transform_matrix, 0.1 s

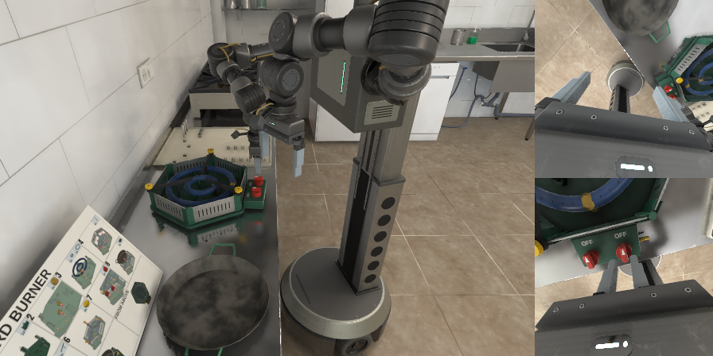R 374 -74 125, -1 1 -100, -35 -94 0, 24. L 418 323 384, 0 0 -100, 38 -93 0, 110. Base. Camera 643 986 790, -23 -81 -54, -96 28 -1
right matrix: 0.936 -0.351 -0.007 0.374 -0.351 -0.936 0.007 -0.074 -0.009 -0.004 -1.000 0.125; gripper: 0.024
left matrix: 0.926 0.376 -0.002 0.418 0.376 -0.926 -0.001 0.323 -0.003 0.000 -1.000 0.384; gripper: 0.110
base: 0.000 0.000 0.000

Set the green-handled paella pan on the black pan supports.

right matrix: 0.936 -0.351 -0.007 0.374 -0.351 -0.936 0.006 -0.074 -0.009 -0.003 -1.000 0.124
left matrix: 0.926 0.376 -0.002 0.418 0.376 -0.926 -0.001 0.323 -0.002 0.000 -1.000 0.384
base: 0.000 0.000 0.009
